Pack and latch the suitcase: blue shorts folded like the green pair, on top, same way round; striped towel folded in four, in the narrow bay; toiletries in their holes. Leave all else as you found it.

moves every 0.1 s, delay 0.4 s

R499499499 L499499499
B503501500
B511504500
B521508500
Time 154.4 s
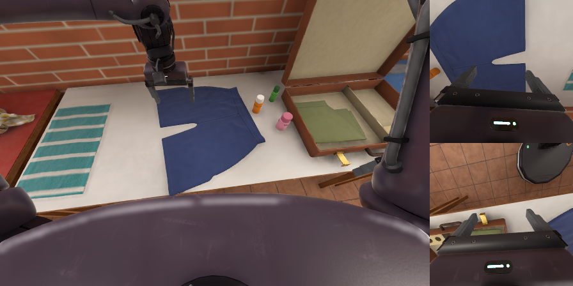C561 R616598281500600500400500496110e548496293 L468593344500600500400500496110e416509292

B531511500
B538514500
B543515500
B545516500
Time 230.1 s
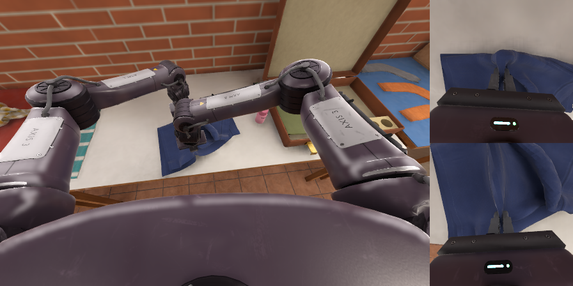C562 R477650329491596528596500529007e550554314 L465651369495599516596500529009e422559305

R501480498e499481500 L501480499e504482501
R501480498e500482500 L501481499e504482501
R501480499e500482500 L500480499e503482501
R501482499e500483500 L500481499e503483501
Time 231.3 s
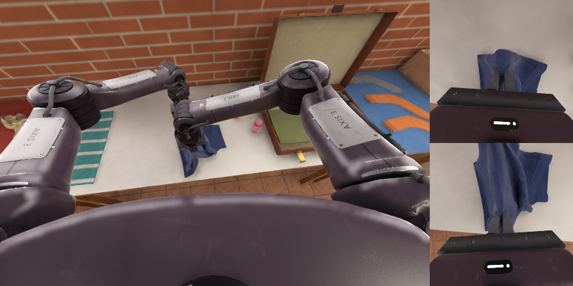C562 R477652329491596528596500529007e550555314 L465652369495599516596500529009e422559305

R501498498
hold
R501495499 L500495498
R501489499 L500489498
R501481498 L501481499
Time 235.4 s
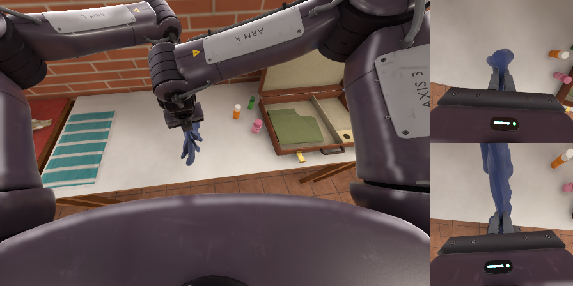C562 R477611329491595528596500529007e552520309 L465611369495598517596500529009e421528302

hold
hold
hold
hold
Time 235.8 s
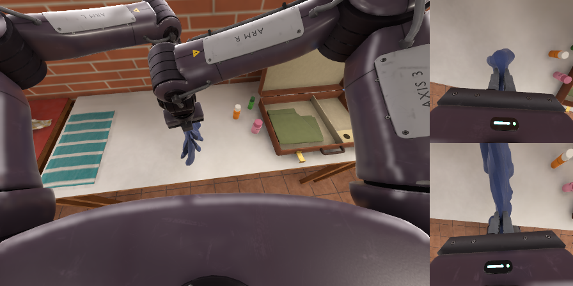C562 R477611329491595528596500529007e552520309 L465611369495598517596500529009e421528302

hold
hold
hold
R503497499500497499500 L500496498500498500500
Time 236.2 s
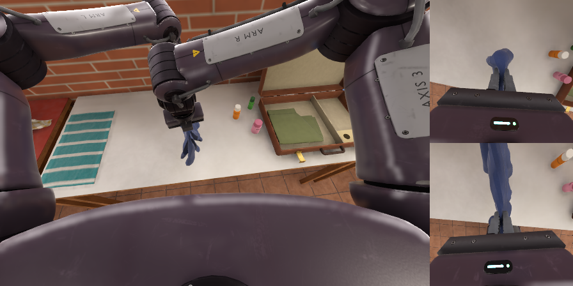C562 R477611329491595528596500529007e552520309 L465611369495598517596500529009e421528302

R506494500500495499500 L499494497500495499500e502495499
R510491501500492499500 L498491497500492499500e503490498
R512489502500490499500 L497490496500490499500e505488498
R513489503500490499500 L498489496500490499500e504488497
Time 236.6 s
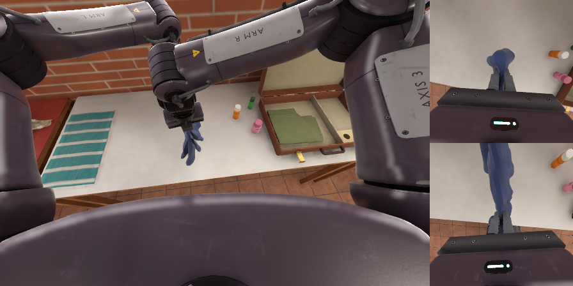C562 R477611329491595528596500529007e552520309 L465611369495598517596500529009e421528302

R512490503499489498500 L498489496500490499500e504489497
R512490504499489498500 L499489497500489498500e505489497
R512490504500489499500 L499490496500489498500e504493498
R512489504500489499500 L499490496500490499500e502497499
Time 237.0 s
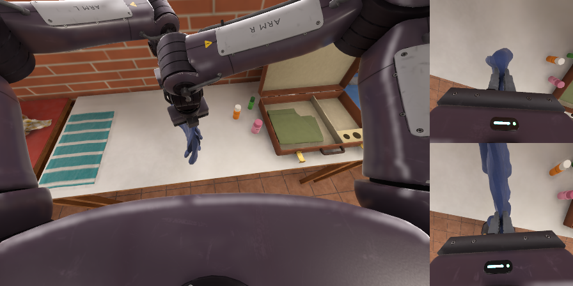C562 R481608330489596527591498541007e557517308 L463608368494599516591499541009e421524301

R512489504500489498500 L499490495500489499500e503495499
R512490505500489498500 L500489496500489499500e505491498
R513491505500490498500 L500490496500490499500e506493499
R513490505500490499500 L501490496500489498500e503497499
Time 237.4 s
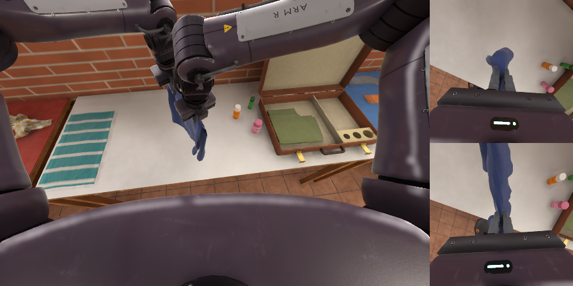C562 R486604332487596525583497556007e564515307 L462604367494599515583496556008e422519299

R513490506500489499500 L501490495501489498500e502495498
R514490507501489498500 L502490495501490499500e504492497
R514490507501489498500 L503490496501490499500e504494498
R514490507501489498500 L503490496501489498500e503498500
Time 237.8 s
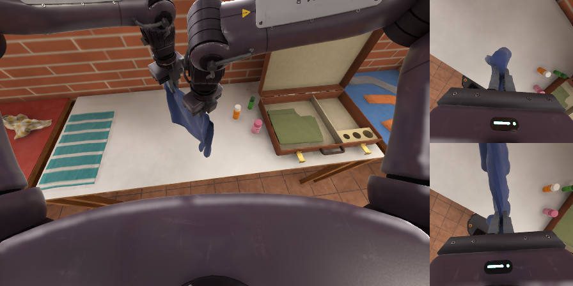C562 R491600335486596522572495569007e570512305 L462600366494599514573495568008e422516298

R514490508501490498500 L504490495501489498500e502498500
R514490509502490498500 L504490495501489498500e505495499
R514490509502489498500 L505490496501489498500e507492498
R514491509501489498500 L506490495501490499500
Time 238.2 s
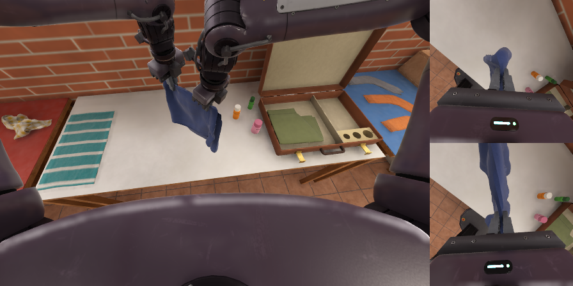C562 R496596339484597521560493580007e576511302 L463596364495599514560492579006e422513296

R513491510501490499500 L506490494501489499500
R512491510501490499500 L506492495501489498500
R512492509501489498500 L505493495502489498500e504496498
R511493508502489498500 L505493494502489498500e506491496
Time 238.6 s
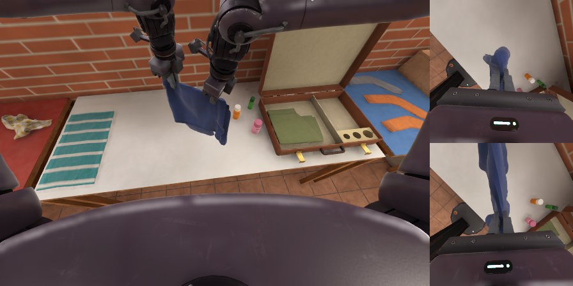C562 R502592344483596520545489588007e580509300 L465592363495599514546489588006e423510295

R510493508502489498500 L505492494501490498500
R509493508502490498500 L505493493502490499500
R508494508502490498500 L505494493503489499500
R508495508502489499500 L505495493503489499500e503496498
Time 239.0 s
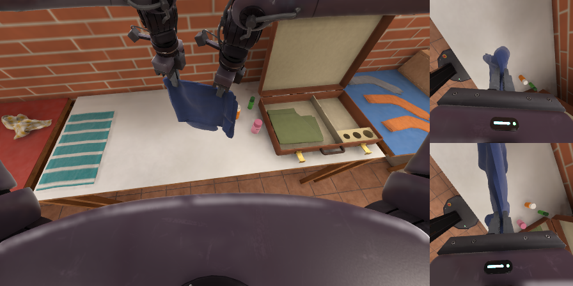C562 R507588348482597519530487594007e583507298 L467589361495599516530486594006e423508294

R508495508503489499500 L505494493502490498500e506492496
R508495508503490499500 L506495492502490498500e505494497
R507495507503490498500 L506495492503489499500
R506496506502491498500 L505496492502490499500
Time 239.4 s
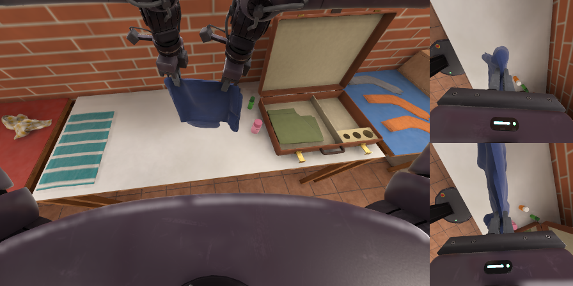C562 R511586353481596519514484598007e585506296 L470586359495598518515483597006e423506292

R504497506502492499500 L504496493502492499500
R502498504502494499500 L502498494502494499500
R502498502501496499500 L501498496501496499500
L501498497500498500500
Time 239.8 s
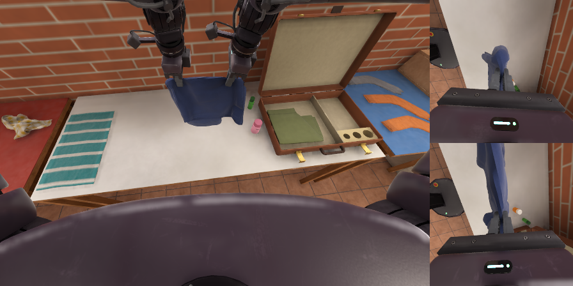C562 R514584357480596520499480598007e586506295 L472585356493598521499479598006e424503290

R501499499501499500500
hold
R500499498500500500500
hold
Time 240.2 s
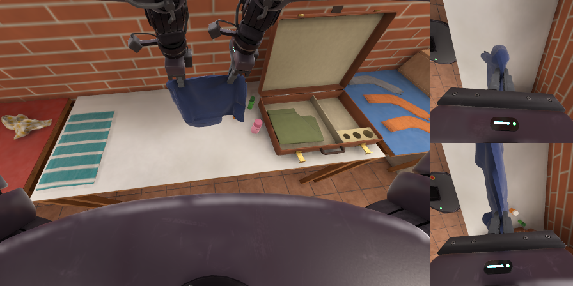C562 R515584359479596520490478597007e586505295 L474584355493597522491477597006e424503290

hold
hold
hold
hold
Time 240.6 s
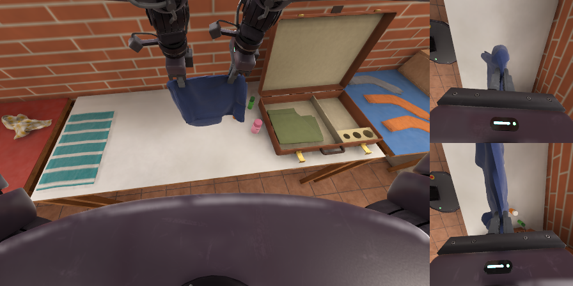C562 R515584359479596520490478597007e586505295 L474584355493597522491478597006e424503290

hold
hold
hold
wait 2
B500499500
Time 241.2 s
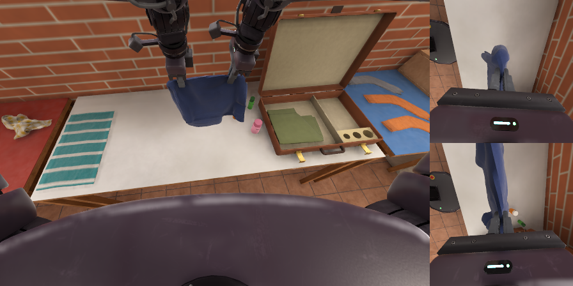C562 R515584359479596520490478597007e586505295 L474584355493597522491478597006e424503290

B501495500
B503489500
B506482500
B508475500
B509468499
B510463499
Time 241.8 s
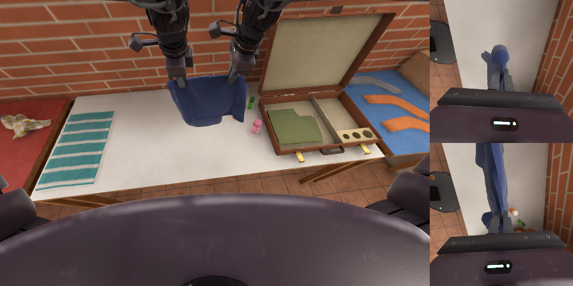C561 R515584359479596520490478597007e587505295 L474584355493597522491478597006e425503290

B512458500
B513454500
B514449500
B515446500
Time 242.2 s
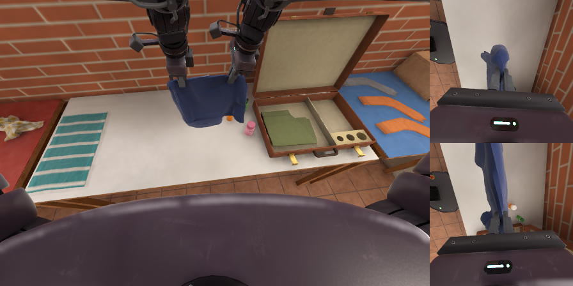C562 R516584359479596520490478597007e585506294 L474584355493597522491478597006e423503290

B516442500
B517440499
B518438499
B518437499
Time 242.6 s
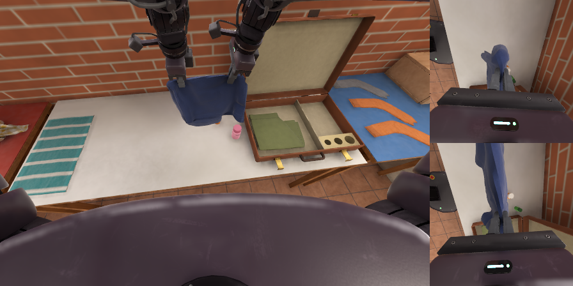C561 R515584359479596520490478597007e584505294 L474584355493597522491478597006e422503290

B518437500
B518437500
B517439500
B516440499
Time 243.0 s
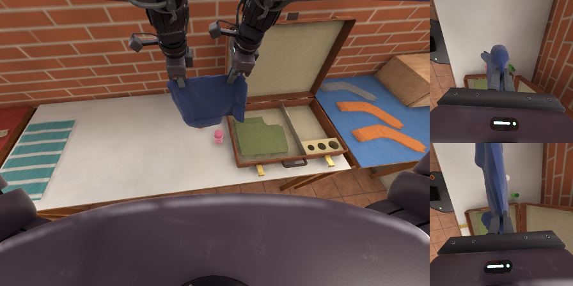C562 R515584359479596520490478597007e586505295 L474584355493597522491478597006e424503290

B516443499
B516446500
B515450500
R498499499 B513454500
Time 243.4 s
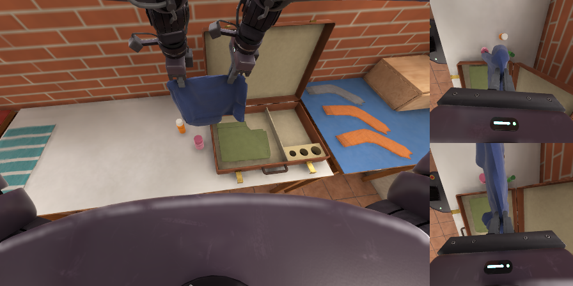C562 R515584359479596520490478597007e583505293 L474584355492597522491478597006e420503289

B511459499
B510464499
B508470500
B506477500
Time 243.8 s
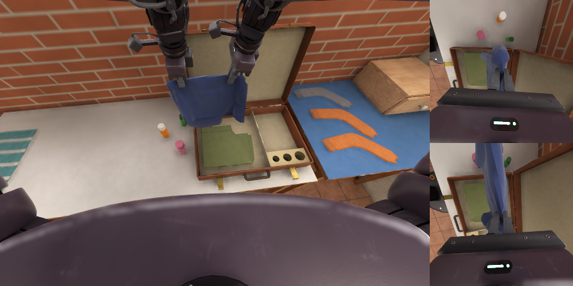C562 R515584359478596520490478597007e586505294 L474584355492597522491478597006e423503290

B505483500
B503489500
hold
hold
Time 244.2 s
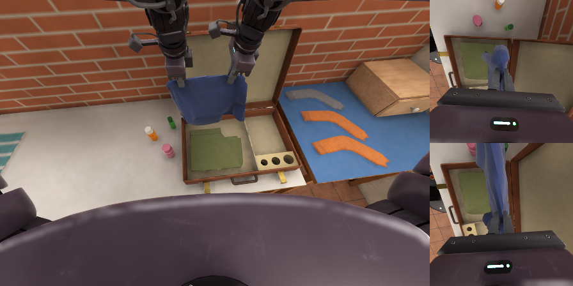C562 R515584359478596520490478597007e584505294 L473584354492597522491478597006e422503290

hold
hold
hold
hold
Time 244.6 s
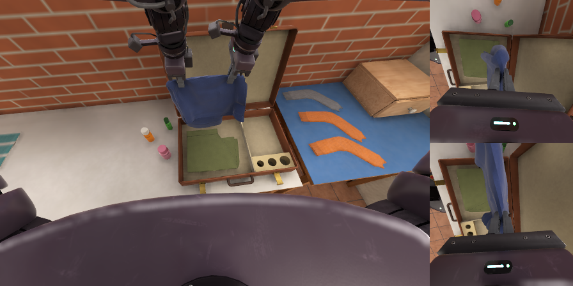C562 R515584359479596520490478597007e586505294 L473584355492597522491478597006e423503290

hold
hold
hold
hold
